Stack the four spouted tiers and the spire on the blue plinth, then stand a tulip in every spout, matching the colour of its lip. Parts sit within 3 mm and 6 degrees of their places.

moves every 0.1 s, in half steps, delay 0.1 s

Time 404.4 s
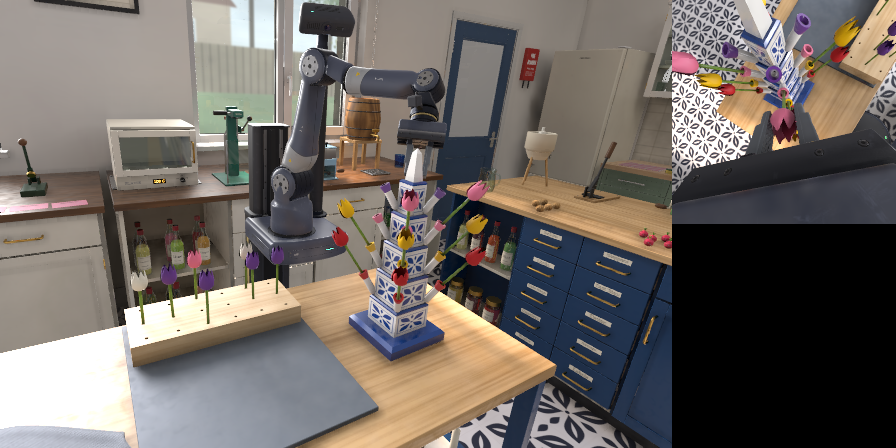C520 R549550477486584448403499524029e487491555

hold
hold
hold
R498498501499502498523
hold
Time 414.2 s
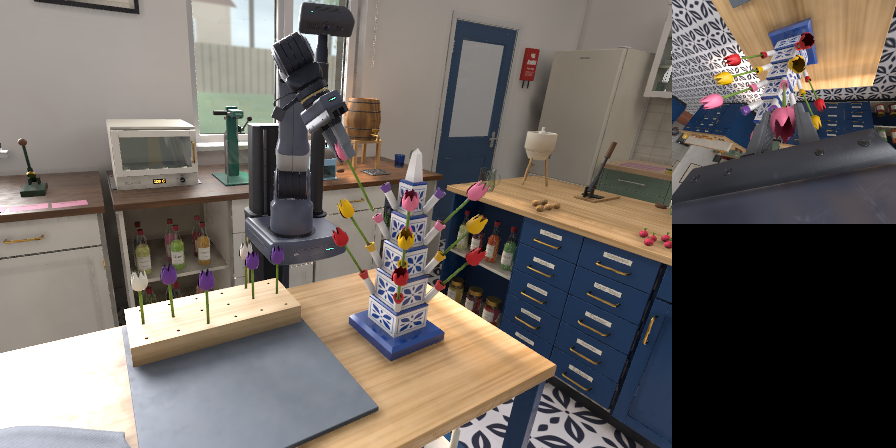C520 R508539458552584488458537583029e469490549

R513524498
R516528495
R518530497
R518528497
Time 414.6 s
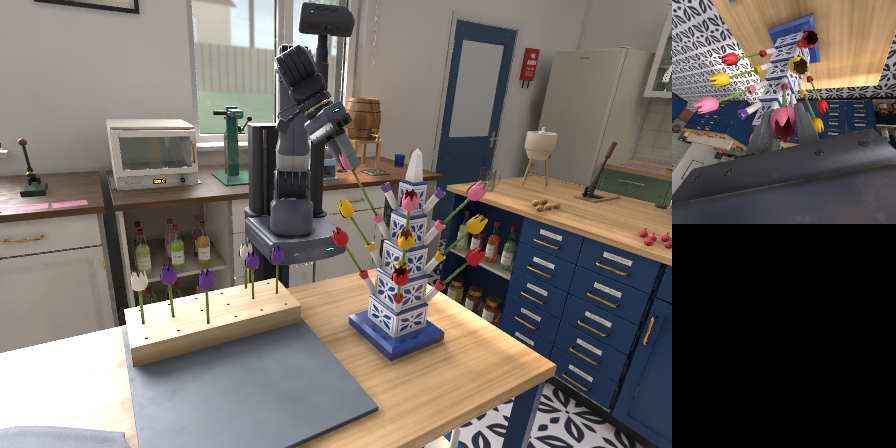C520 R511545457554583488459539583029e470491548

R516526498
R512520499
R507512500
hold
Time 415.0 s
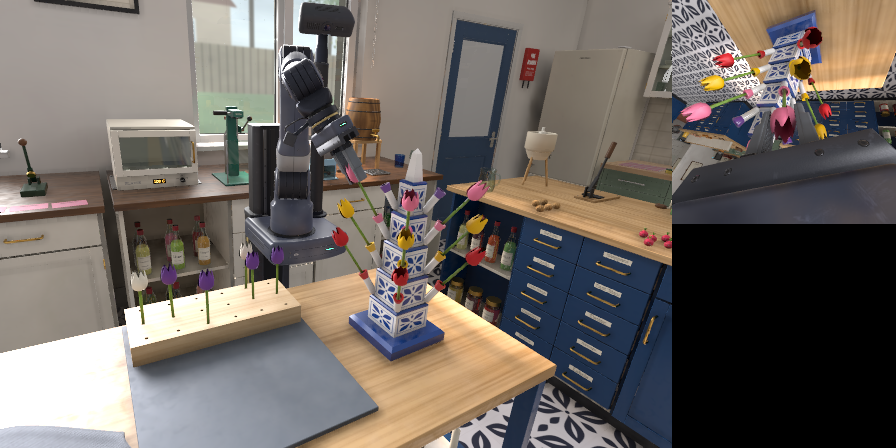C520 R515550456554583488459538583029e471491547

hold
hold
R498500501500500500523
hold
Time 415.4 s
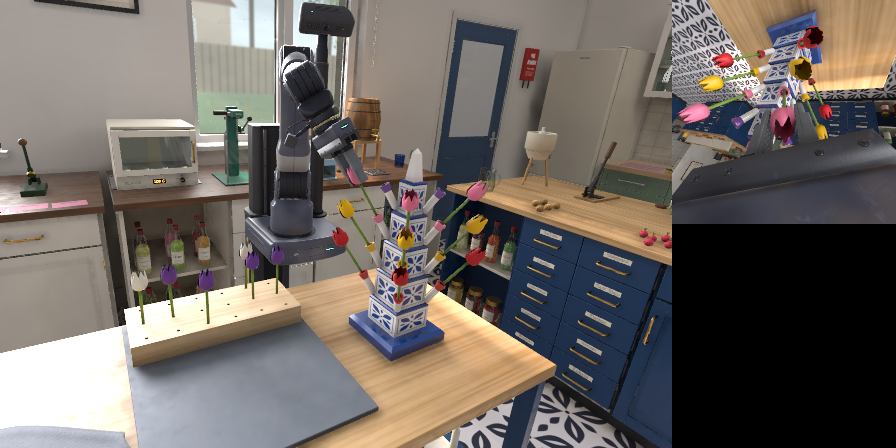C520 R515551456554583488459539583029e471491547

hold
hold
hold
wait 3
R487482502
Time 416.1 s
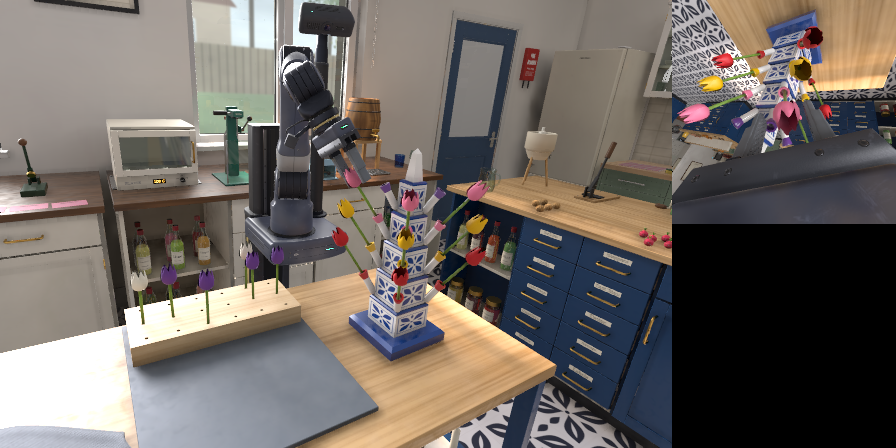C520 R515551456554583488459538583052e471491547

R475466506
R464456509
R458456507498500504500
R446480501491496512500
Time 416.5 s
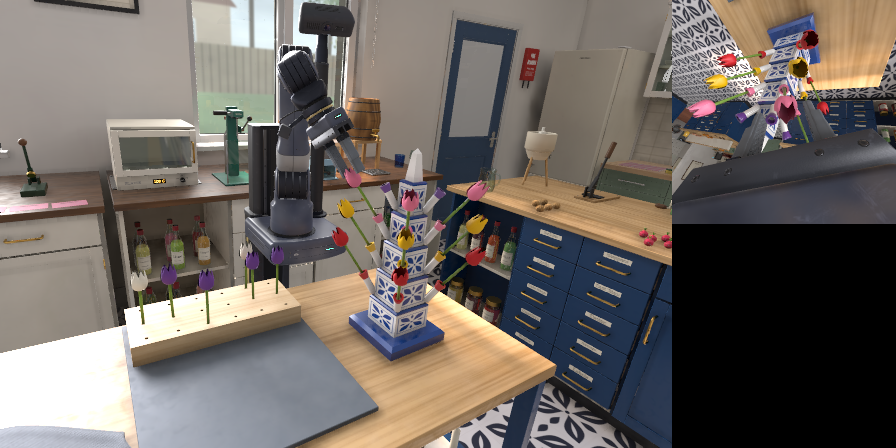C520 R511545457554583488459539583052e470491549

R431512494486494521500
R413540488480492533500
R398560487474490542493
R390572487473488548500
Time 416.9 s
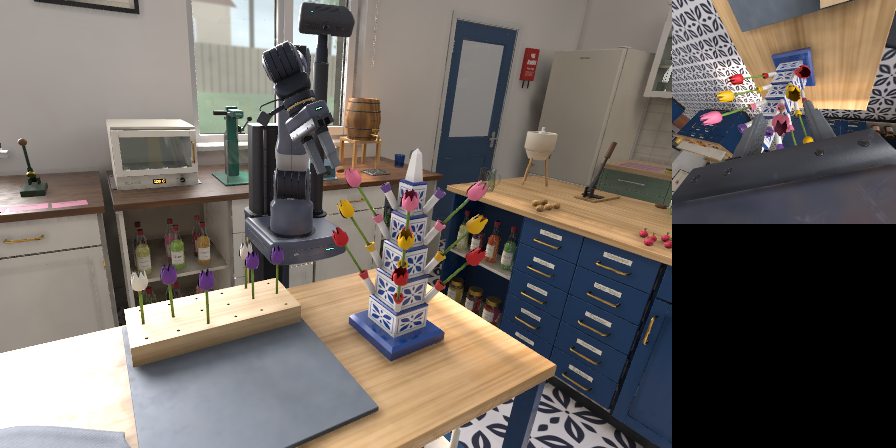C520 R496546456541589481450540577052e468490552

R389574488474486549500
R390572487477486550500
R390572487478488551500
R389574488480488553500
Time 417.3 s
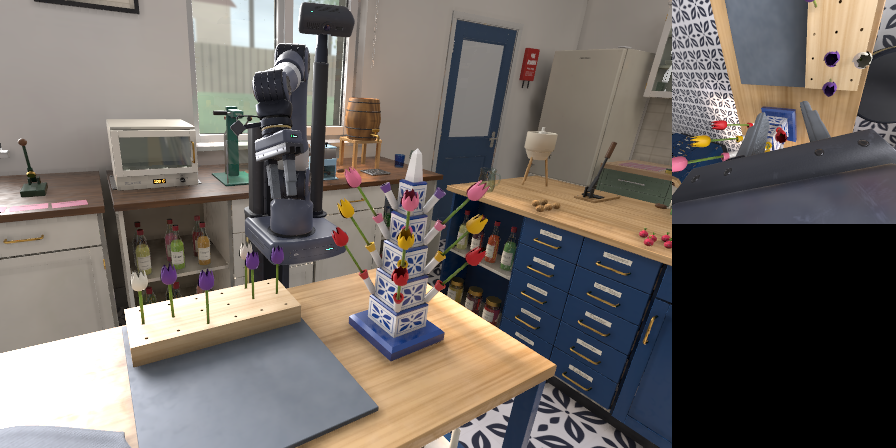C520 R472562453512593466430532564045e467489556

R392570489480488553500
R399566488483490550500
R412562489486490545500
R442550493490494530500
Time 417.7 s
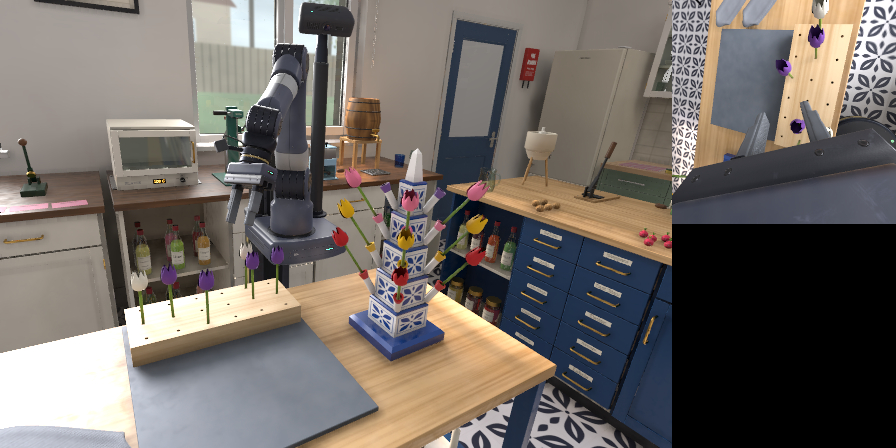C520 R448577450480586453416510554045e466490554

R470538497495496516500
R489520498
hold
hold
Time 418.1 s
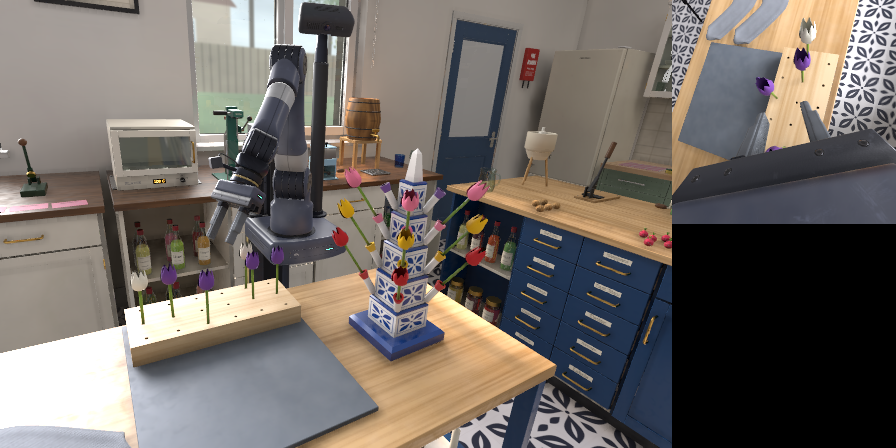C520 R440586449470580448414500550045e465491549

hold
B500504500
B501516501
B503532501
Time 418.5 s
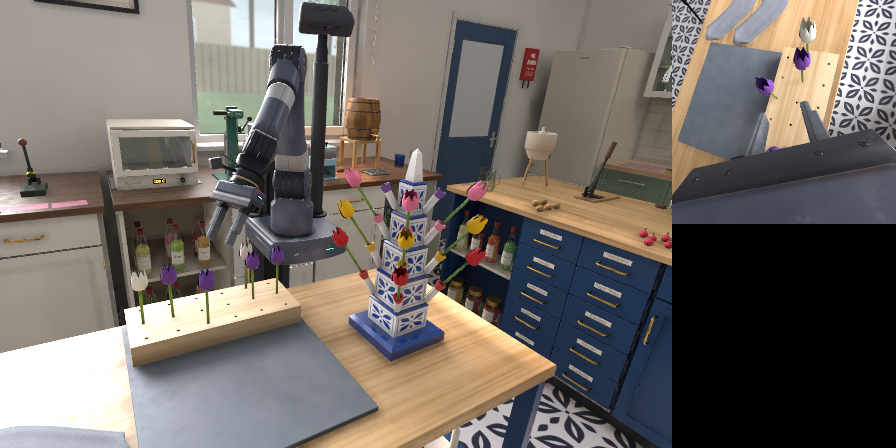C520 R441586449470580448414500550045e466491549

B504544501
B504550501
B503549501
B503542501
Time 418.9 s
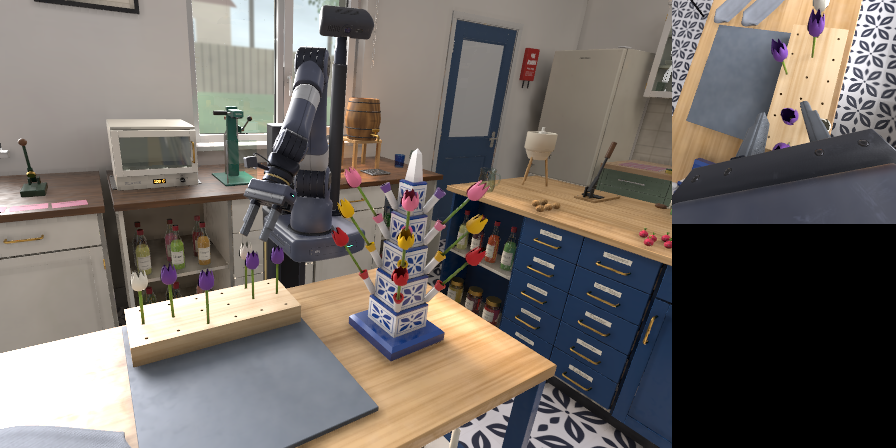C520 R460586458470580448413500550045e482491557

B502528501
B501512500
hold
hold
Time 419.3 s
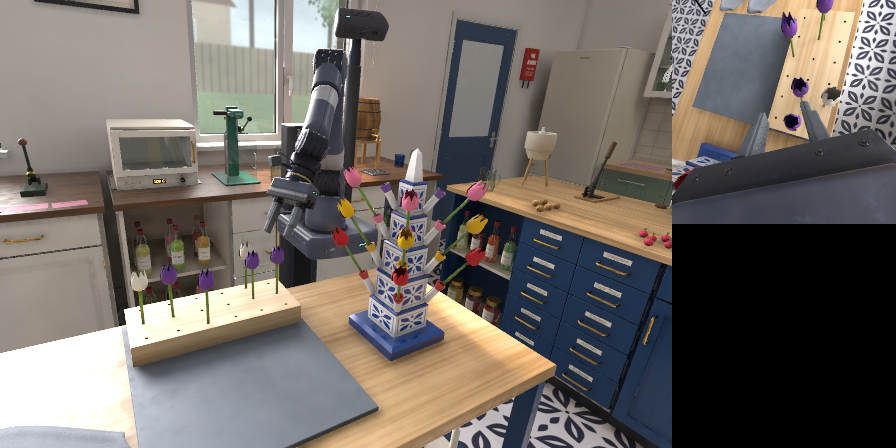C520 R469586462470580448413500550045e493491562

hold
hold
hold
hold
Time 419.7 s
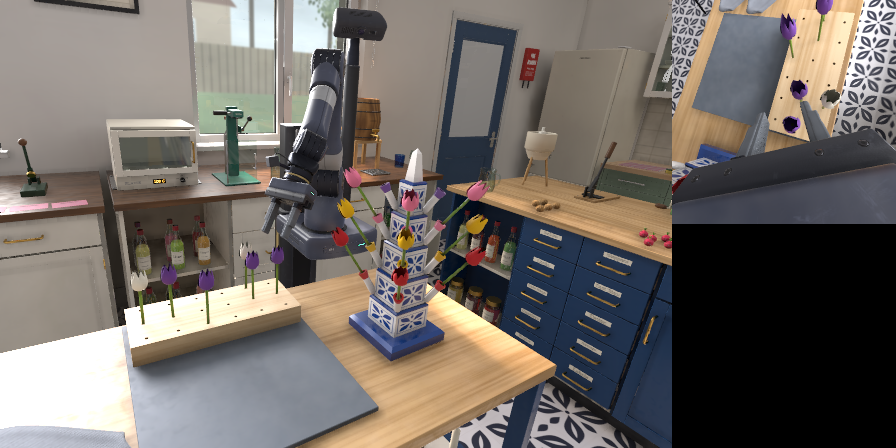C520 R468586462470580448413500550045e493491562

R500518500
R501540502
R501562502
R500572500
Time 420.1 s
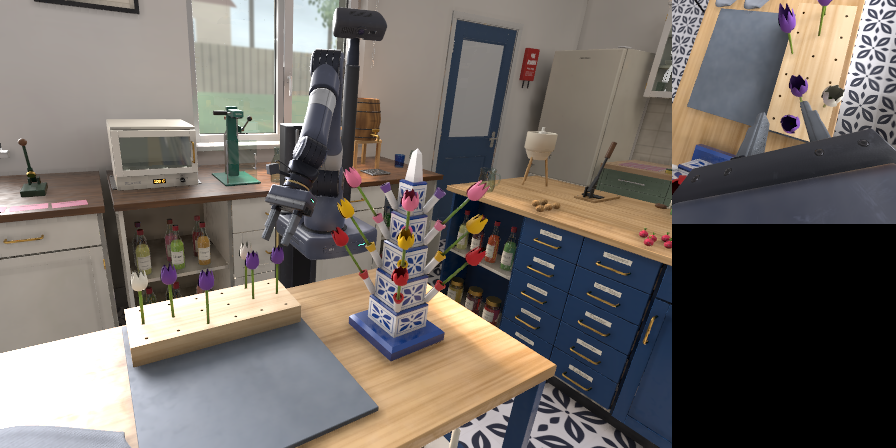C520 R468592462470580448413500550045e493491559

R500562500
R501542502
R501522504
hold
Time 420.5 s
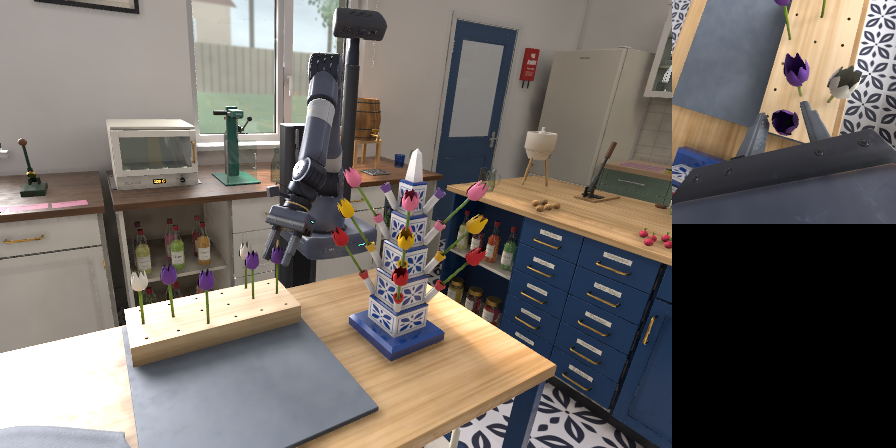C520 R468604462470580448413500550045e492494550

hold
R500498500500500500482
hold
hold
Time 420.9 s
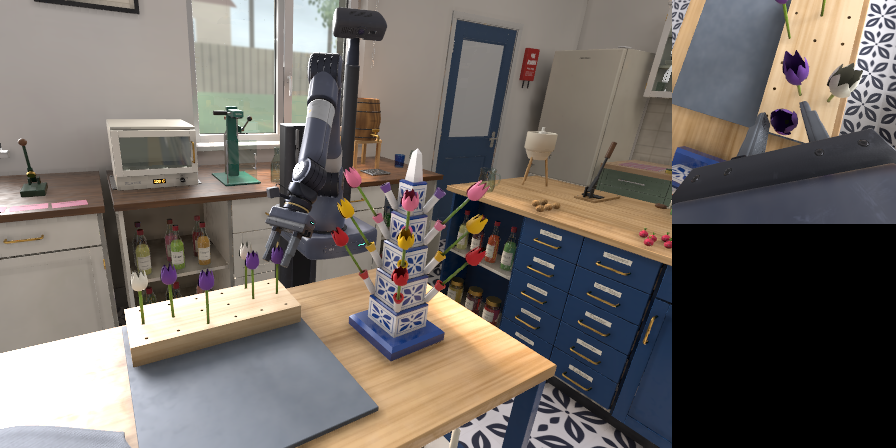C520 R468604462470580448413500550039e492494550

hold
hold
hold
R500478500
R500454500
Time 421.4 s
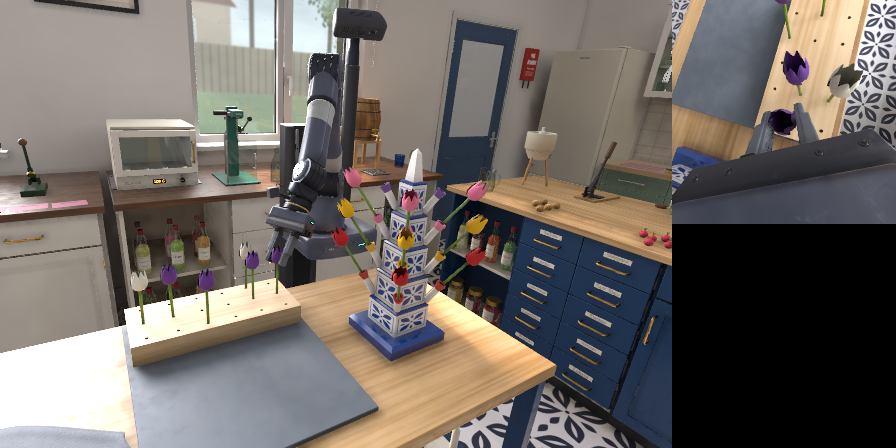C520 R468604462470580448413500550029e492494550

R501432502
R507418502501498502500
R530412507504492505500
R557414512506486508500
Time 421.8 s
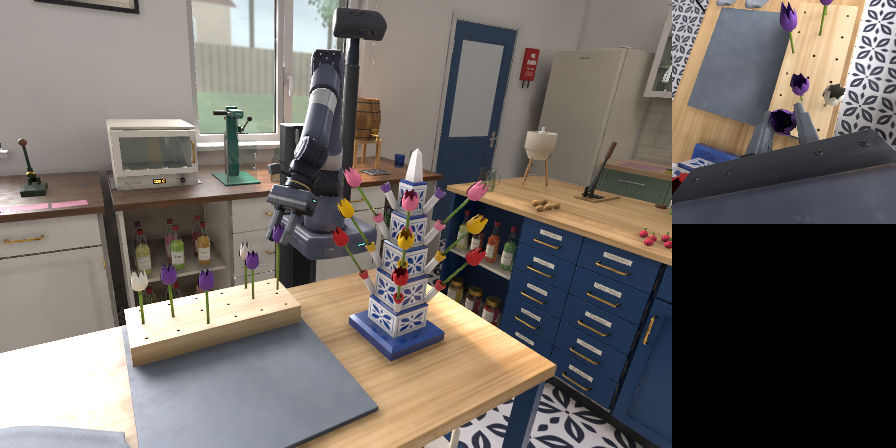C520 R470588463470580448413499549029e493491560

R576418518507482512500
R587420520508480514500
R592422519511478514500
R592422516511478514500
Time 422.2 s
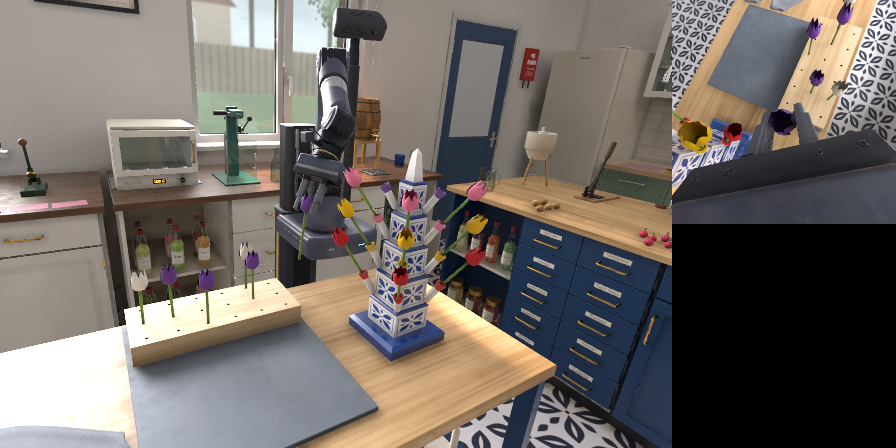C520 R487569467470580448407488536029e496489573

R594422512510478513500
R594420505510478513500
R592422496508478514500
R594422485507478512500
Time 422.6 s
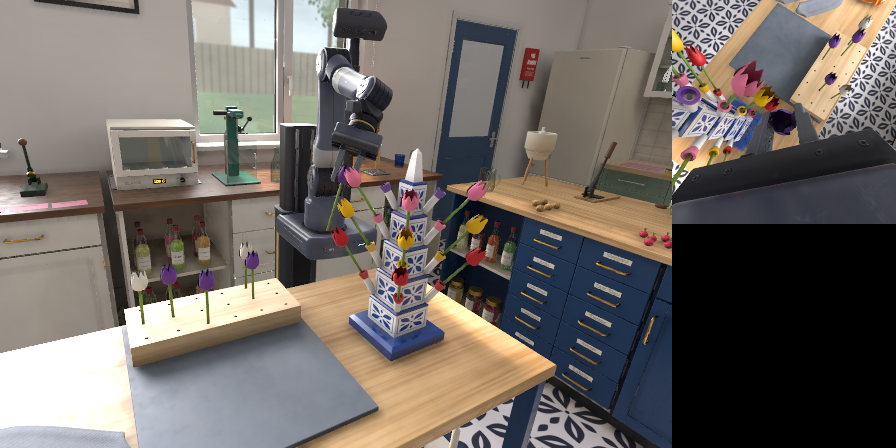C520 R508552469470581449405476519029e497488577

R593424478507478512500
R594424475508480514500
R594424475508480514500
R592424476507480512500
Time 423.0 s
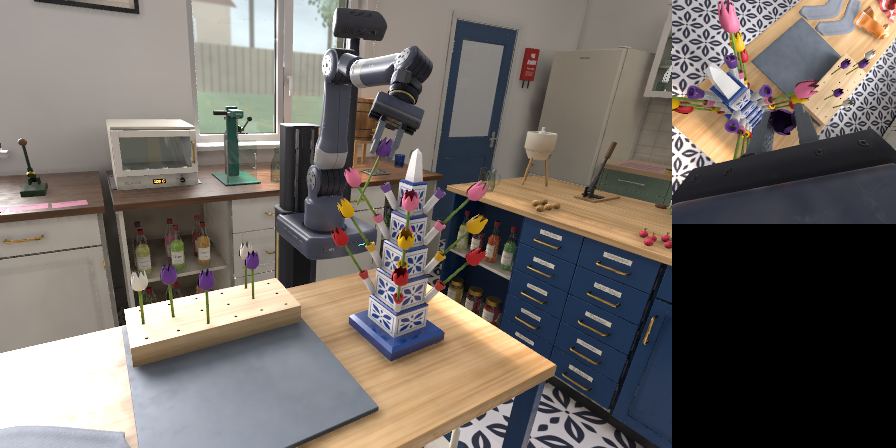C520 R529535465470581449406466502029e502490569

R592426473507480512500
R597432470504480512500
R602446459500478507500
R604460449495478504500
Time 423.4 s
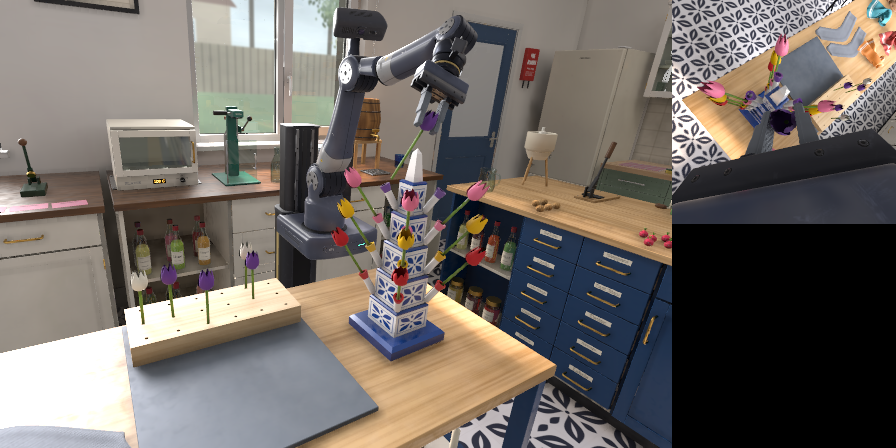C520 R550519459471580448410458486029e515495556

R596482441491480502500
R586500438487480500500
R557514452489486498500
R531518472493490498500
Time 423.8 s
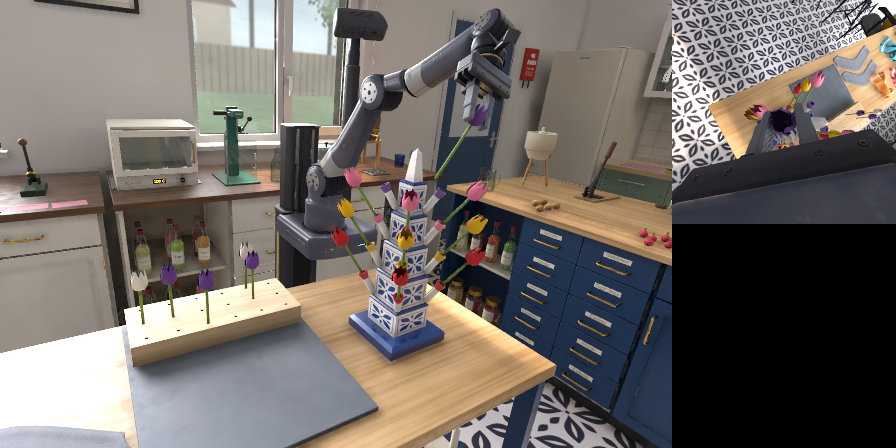C520 R571517447478577440414456475029e531506541

R510510487496496498500
R499502496
hold
R497500500499500498500
